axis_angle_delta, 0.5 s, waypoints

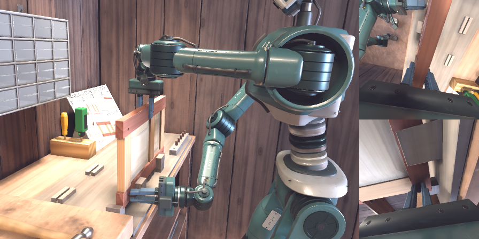R 465 121 829, 98 20 0, 0 -1 -100, 12. L 495 -74 1035, 0 0 -100, 100 -1 0, 24. Base. Camera 191 906 1279, 18 -95 -24, -98 -20 5

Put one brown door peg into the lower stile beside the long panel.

right position: -0.3 -0.1 0.0; rotation: 0.62 -0.35 -0.71 0.7; gripper: 3.0
left position: 0.0 0.0 -0.1; rotation: -0.20 -0.98 -0.01 0.2; gripper: 0.0
base: 0.0 0.0 0.0
